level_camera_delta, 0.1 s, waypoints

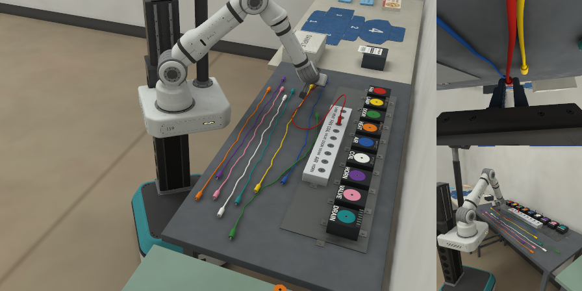R 442 957 1782, 40 60 69, -86 0 50, 12. Base. Camera 994, 0 59 81, 100 0 0

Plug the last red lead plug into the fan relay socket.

R509469491492488504488 B500500500
